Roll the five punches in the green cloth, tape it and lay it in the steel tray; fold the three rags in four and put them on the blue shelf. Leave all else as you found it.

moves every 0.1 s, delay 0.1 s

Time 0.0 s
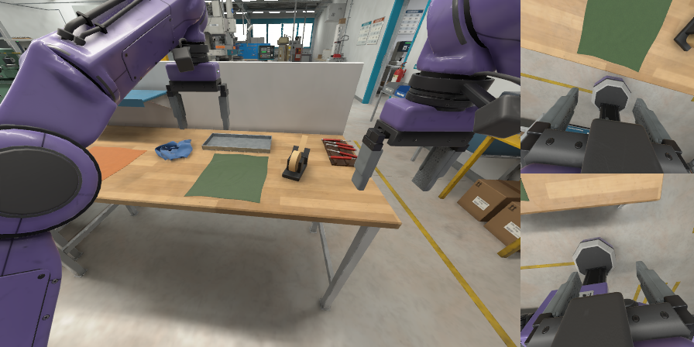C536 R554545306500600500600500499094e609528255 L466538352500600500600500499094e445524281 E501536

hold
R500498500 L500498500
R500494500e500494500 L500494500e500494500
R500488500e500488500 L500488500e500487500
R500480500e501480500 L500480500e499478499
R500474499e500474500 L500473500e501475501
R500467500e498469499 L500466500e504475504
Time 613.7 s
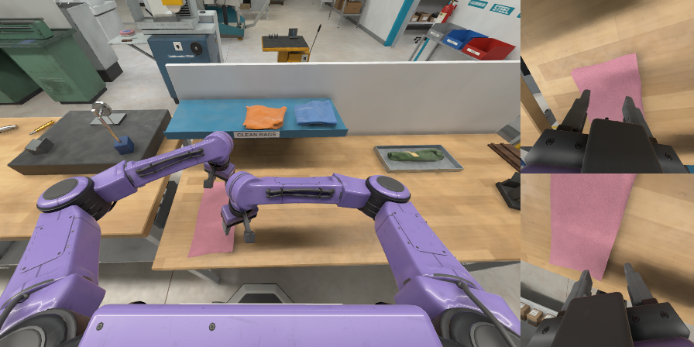C552 R479639304479598495583520552056e574592305 L459639346487599508588515454056e397584294 E500552

R498498512504477498500 L476498487499524495500
R498500513504477498500 L479500486499524495500
R497500514504477497500 L481501485499524495500
R496501514505476497500e485500502 L483501484499524495500
R494501515505476497500e485503501 L484501484499524494500
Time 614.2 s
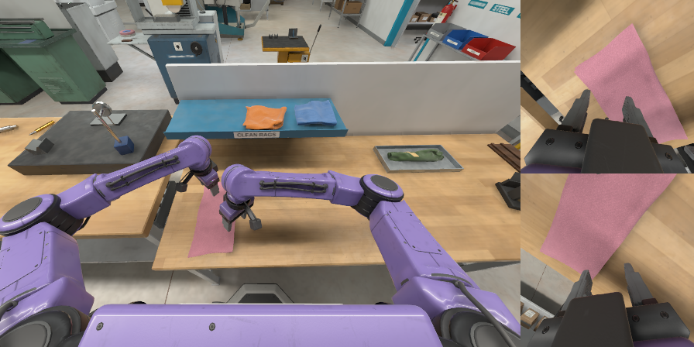C552 R478639310485599495560513579056e570592305 L450639340498600510567508426056e386585284 E500552

R493502515504476498500 L486502483499524494500
R492503516504477498500 L488503482499524494500
R492504516504477498500 L490504480499524494500e483504474
R491505517504477497500 L491505480499524495500
R490505517505476497500e481504499 L492505479499525494500
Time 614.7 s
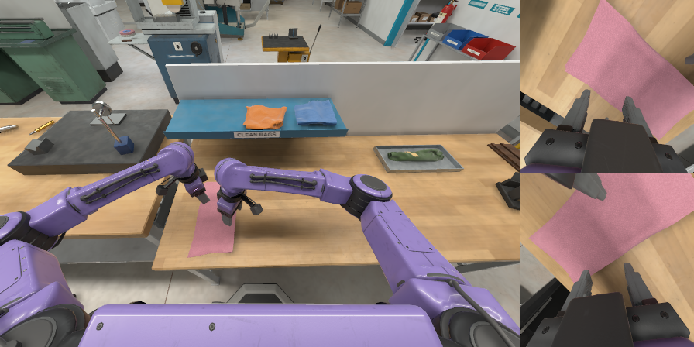C552 R475641316490599496533507594056e564593306 L445641332509599507540503408056e378586274 E500552

R490505518505476497500e480505498 L492505479499525494500
R490506518505476498500e481506498 L492505479499524494500
R490505517504477498500e482504498 L493505479499523495500
R492504515504480498500e485503498 L494504482499520496500
R493503511503485499500 L495503486499516496500
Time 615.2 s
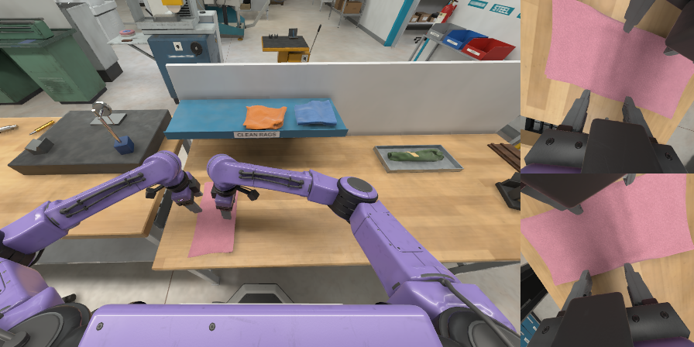C552 R471643323494600499502501600056e557595305 L443642325517598502510500400056e374586265 E500552

R496502507502491499500
L498501495
L500500498500502500500
L500500499500501500500
R500500500
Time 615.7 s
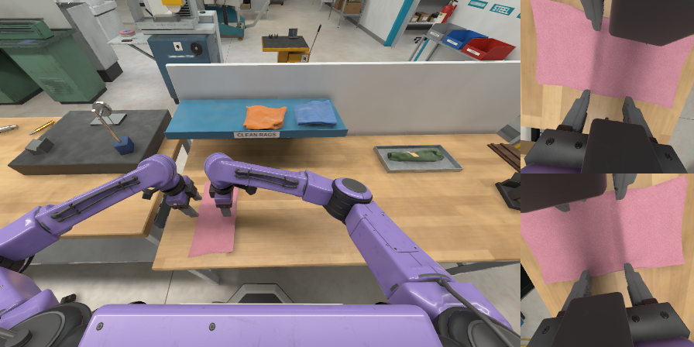C552 R470643324495600500497500600056e555595305 L442643323519598500503500400056e373585263 E500552

hold
hold
R500504500
R501508500
R502515499
R503519499
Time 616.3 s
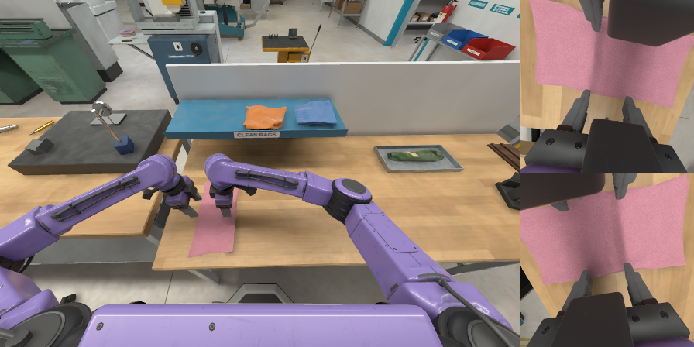C552 R470645324495600500497500600056e555596304 L442643323519598500503500400056e373585263 E500552

R503522499e503514495
R502522500
R502520500
R501515500
R501510500
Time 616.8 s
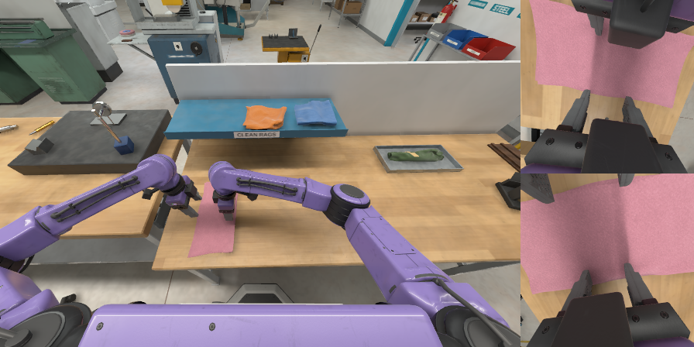C552 R471654324495600500497500600056e555600303 L442643323519598500503500400056e373585263 E500552

hold
R500502500
hold
R500500500500499500500
hold
hold
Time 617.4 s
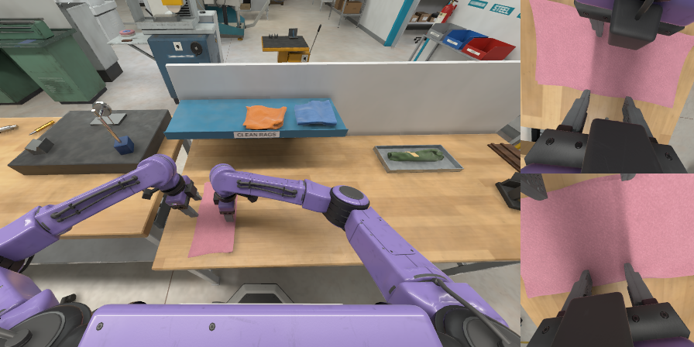C552 R471654324495600500496500600056e555600302 L442643323519598500503500400056e373585263 E500552

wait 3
R500501500
R500502500
hold
R500502499
hold
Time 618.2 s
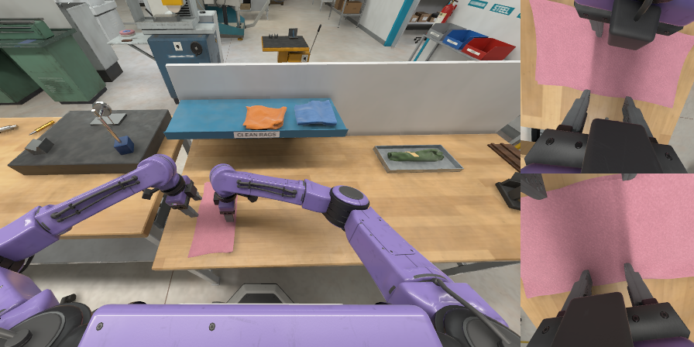C552 R471655324495600500496500600056e555601302 L442643323519598500503500400056e373585263 E500552

hold
hold
R500501500
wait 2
R501501500
R502501500
R504501500
R505501500
R506501500
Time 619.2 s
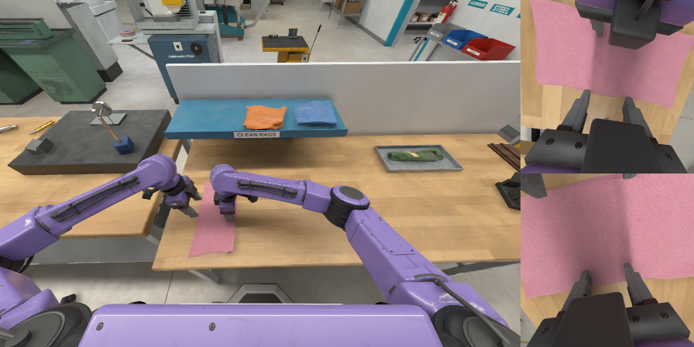C552 R472655324495600500496500600056e556601303 L442643323519598500503500400056e373585263 E500552

R506502500
R505502500
R505501500
R505501500
hold
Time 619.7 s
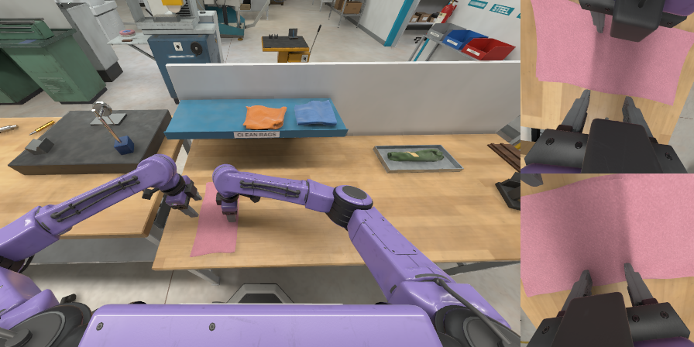C552 R473655324495600500496500600056e558600303 L442643323519598500503500400056e373585263 E500552

hold
hold
hold
L502504500500500498500
L504508500500500497500
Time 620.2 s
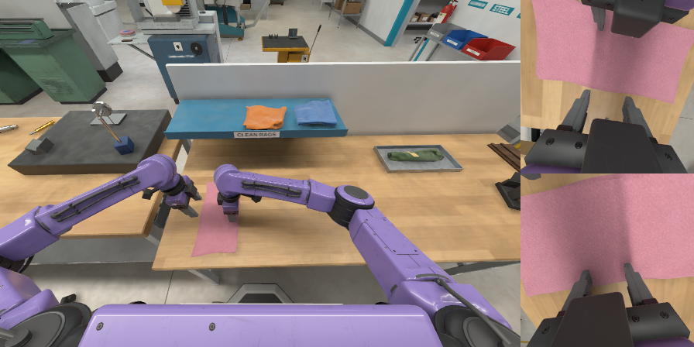C552 R474655324495600500496500600056e558600303 L442643323520598500503500400056e373585263 E500552

L505514500500500494500
L506518500501500492500
L507521500501500492500
L507521500501500493500
L506518500500500495500
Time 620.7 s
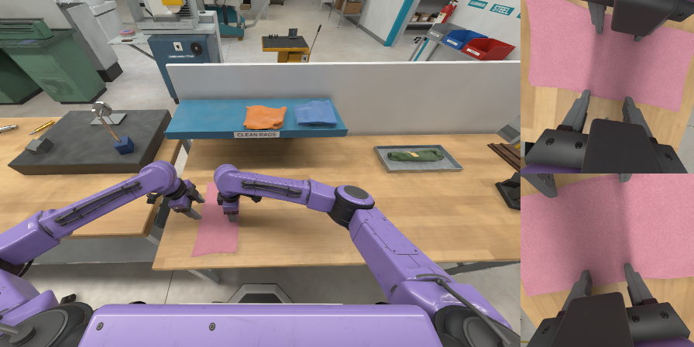C552 R474655324495600500496500600056e558600303 L444650323528596501503500400056e372587261 E500552

L505514500
L503509500
hold
hold
hold
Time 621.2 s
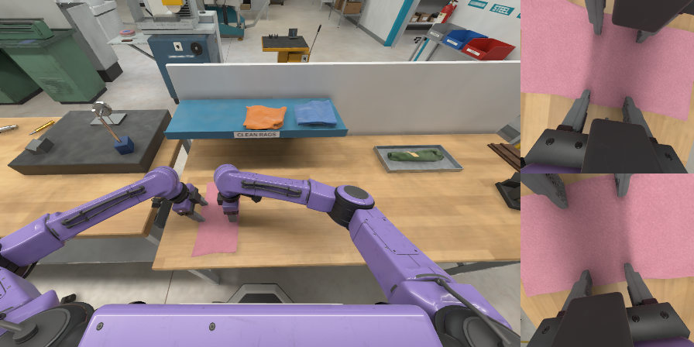C552 R474655324495600500496500600056e558600303 L445653323531595501503500400056e373588262 E500552

hold
R500502500
L501501500
L501502500
L501504500
L501504500
L501504500
R500503500 L502504500
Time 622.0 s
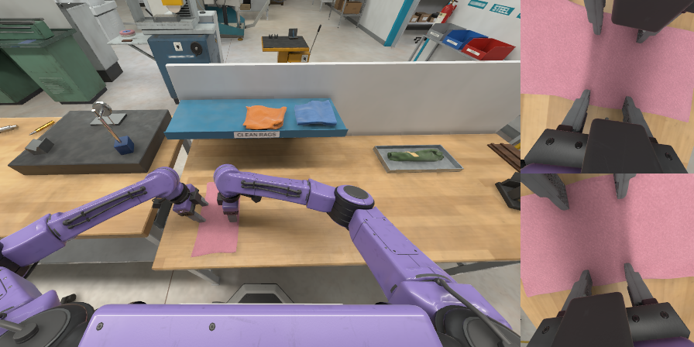C552 R474655324495600500496500600056e558600303 L446654323531595501503500400056e373588262 E500552

hold
L501503500
hold
R500502501
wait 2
R500502500500500500497 L501502500501500500497
hold
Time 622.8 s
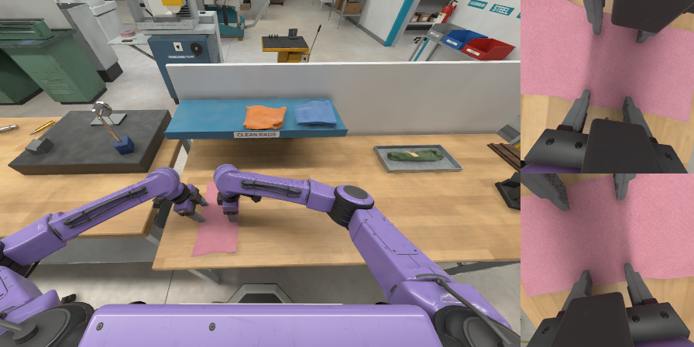C552 R474655324495600500496500600055e558600303 L446654323531595500503499400055e373588262 E500552

R500503500500500500497 L500502501500500500497
L500503501
R500503501500500501497 L500503501500500500497
hold
R500502501500500500497 L500503501501500500497
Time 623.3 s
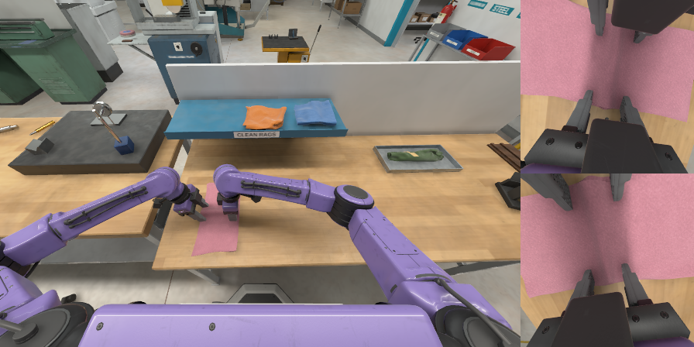C552 R474655324495600500496500600048e558600303 L446654323531595500503499400048e373588263 E500552

hold
R500503501500500500497 L500503501501500500497
hold
R500503501500501500497 L500503501500500500497
hold
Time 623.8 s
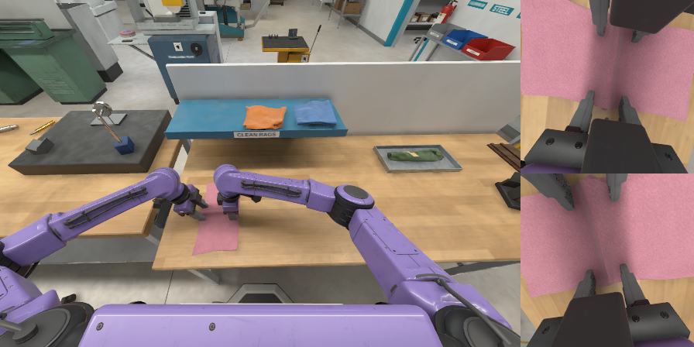C552 R474655324495600500496500600040e558600303 L446654323531595501503500400040e373588262 E500552

R500503501500500500497 L500502502500500500497
hold
R500502500500500500497 L500503502501500500497
hold
R500503500499500500497 L500503501501500500497
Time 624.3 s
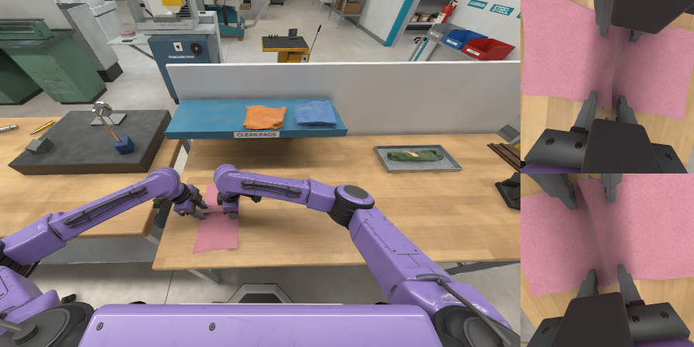C552 R474655324495600500496500600035e558600303 L446654323531595500503500400035e373588262 E500552

hold
R500503501499500500497 L500503501500500500497
hold
R500503501500500500497 L500503501500499500497
hold
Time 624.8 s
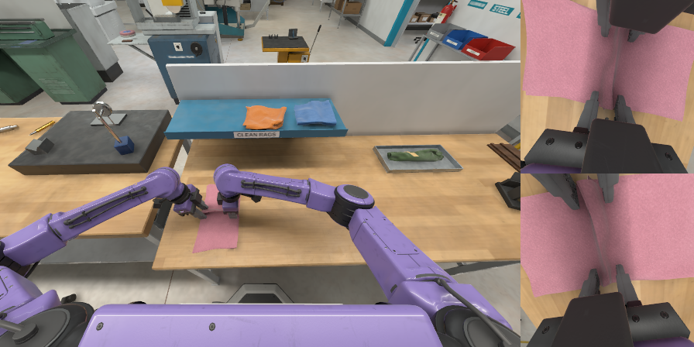C552 R474655324495600500496500600028e558600303 L446654323531595500503500400027e373588263 E500552

R500503500500500500497 L500503501501500500497
hold
R500503500500500500497 L500503501500500500497
hold
R500504501500500500497 L500503501500500500497
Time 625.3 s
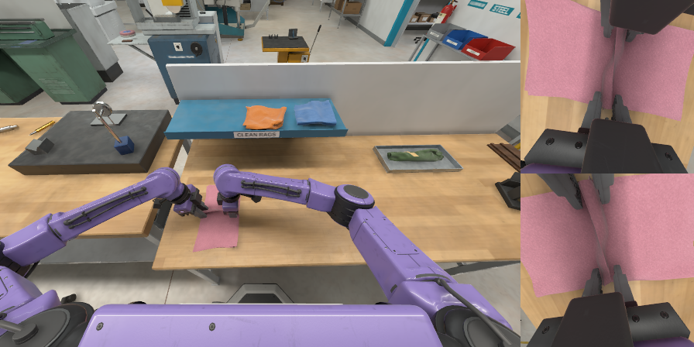C552 R474655324495600500496500600023e558600303 L446654323531595501503500400021e373588262 E500552

hold
R500503501499500500497 L500503501501500500497
hold
R500503501500500500497 L499503502500500500497
R500503500500500500500
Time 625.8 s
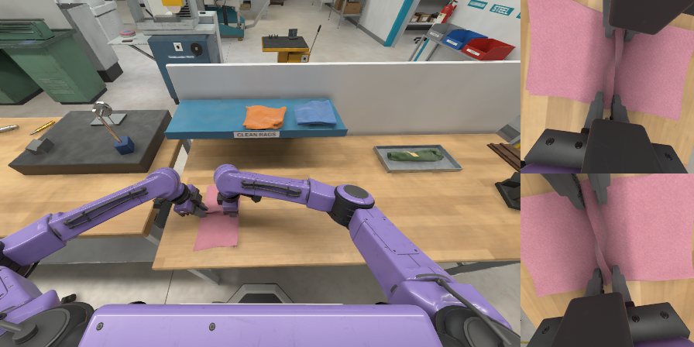C552 R474655324495600500496500600016e558600303 L446654323531595501503500400014e373588262 E500552

R501503500500500500497 L500503502500500500497
hold
R500504501500500500497 L500503501500500500497
hold
R500503501500500500497
hold
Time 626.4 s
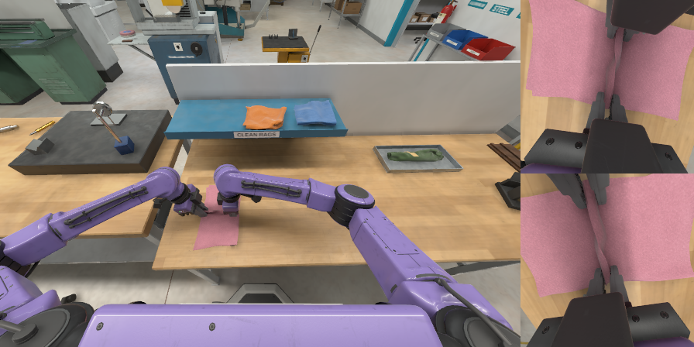C552 R474655324494600500496500600013e558600304 L446654323531595500503499400013e373588263 E500552

hold
L500504501
hold
L500503501
R501504501
hold
hold
R500503501 L500504501
hold
hold
L500503501
hold
R501504501
hold
hold
R500503501 L500504501
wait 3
L500503501
hold
hold
R501503500500500500494 L500503501501500500494
R501503500500500500494 L500503501501500500494
R501503501500500500495 L499503501500500500494
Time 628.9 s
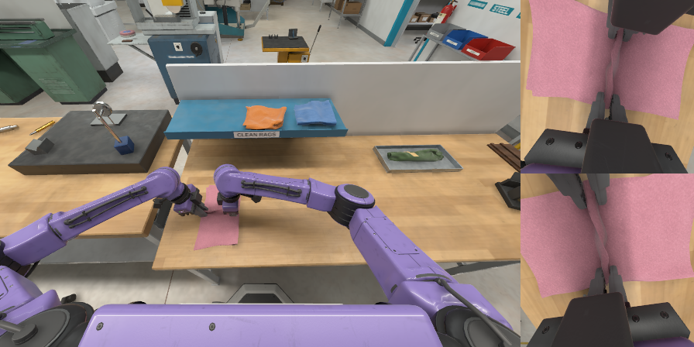C552 R474655324494600500497499600010e558600304 L446654323531595501503500400011e373588263 E500552

R501502501499500500495 L499502501500500500494
R500502501499500500495 L499502501500500500494
L500503501500500500495
hold
L499502500
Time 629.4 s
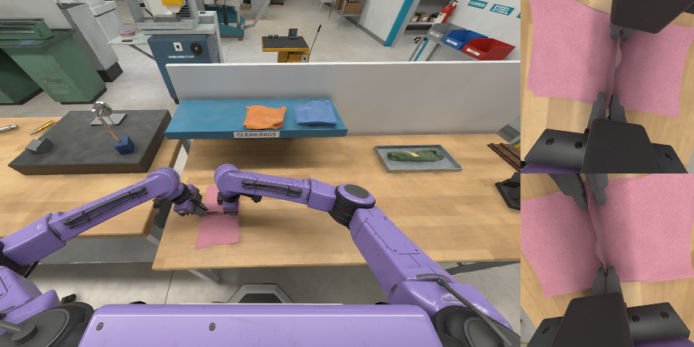C552 R474655324494600499497500600004e558600303 L446654323531595501503500400010e373588262 E500552

R501502501
hold
R501502501500500499490 L499503501
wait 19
L500500501
hold
L499501500
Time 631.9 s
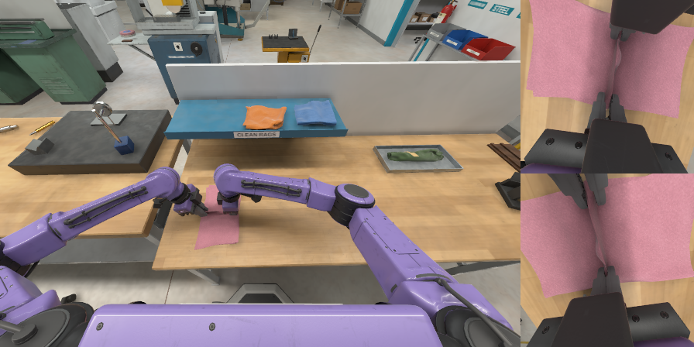C552 R474655324494600500497500600004e558599303 L446654323531595501503500400010e373588262 E500552

L499501500
hold
hold
L499500500502500500515
L499499500504500500500
L499499500505500500500
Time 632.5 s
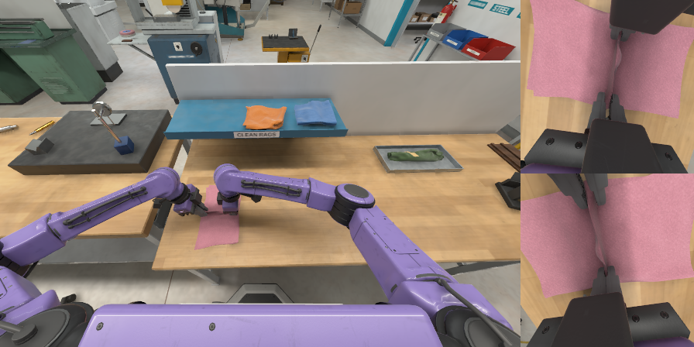C552 R474655324494600499497500600004e558599303 L446654323531595503503502400010e372587262 E500552

L499499500505500500500
L499498500505499500500
L500498500505500500500
L500498500504500500500
hold
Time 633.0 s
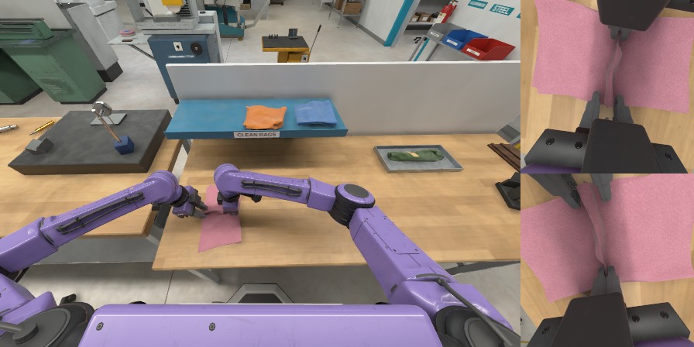C552 R474655324495600499497500600004e558599303 L446654323531595509503508400025e371586259 E500552

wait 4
L500501501
L501502501
L501503501
L501503500
L501503500
